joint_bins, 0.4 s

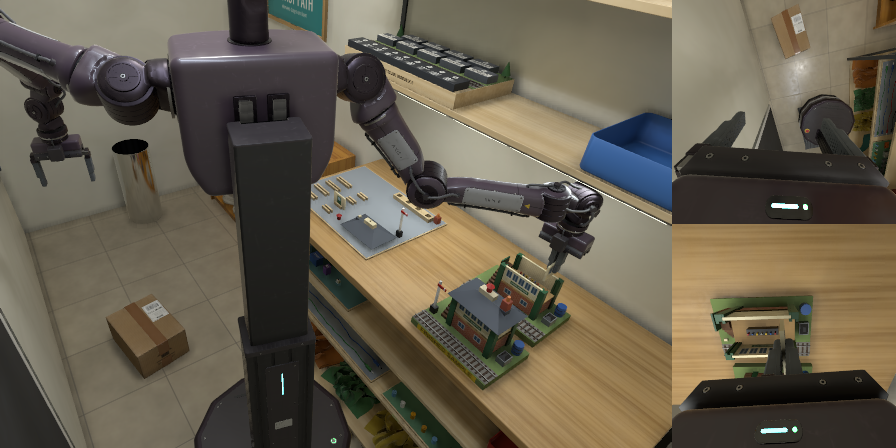R joints -17 30 124 60 -19 -94 -31, -165 -718 171, 0 -1 -100, -93 -37 1, 4. L joints -49 121 12 95 -48 17 118, 435 461 243, 0 0 -100, 0 -100 0, 110. Torso joints 930. Base. Camera -838 134 941, 76 -28 -59, -31 -95 5

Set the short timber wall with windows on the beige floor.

117 134 133 109 135 133 129 0 128 128 128 128 128 128 128 255 128 128 128 128
